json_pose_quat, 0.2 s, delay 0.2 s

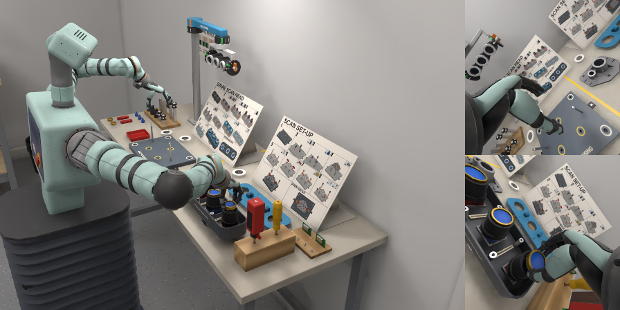R 449 -293 940, 0 0 -100, 97 26 0, 38, tips 14 13 105, 18 63 105, 4 63 105. L 442 298 1081, 0 0 -100, -100 9 0, 71, tips 13 3 105, 18 -81 106, 3 -82 105. Base. Camera -168 -1354 1746, 45 77 -46, 86 -50 1
{"right": {"position": [0.449, -0.293, 0.940], "rotation": [0.001, 0.608, 0.794, 0.000], "gripper": 0.038, "thumb": [0.014, 0.013, 0.105], "index": [0.018, 0.063, 0.105], "middle": [0.004, 0.063, 0.105]}, "left": {"position": [0.442, 0.298, 1.081], "rotation": [0.000, 0.675, -0.737, 0.001], "gripper": 0.071, "thumb": [0.013, 0.003, 0.105], "index": [0.018, -0.081, 0.106], "middle": [0.003, -0.082, 0.105]}, "base": [0.000, 0.000, 0.000]}

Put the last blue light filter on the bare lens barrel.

{"right": {"position": [0.449, -0.292, 0.936], "rotation": [0.002, 0.608, 0.794, -0.006], "gripper": 0.023, "thumb": [0.015, 0.024, 0.103], "index": [0.017, 0.057, 0.104], "middle": [0.004, 0.059, 0.104]}, "left": {"position": [0.443, 0.298, 1.081], "thumb": [0.012, 0.003, 0.104]}}
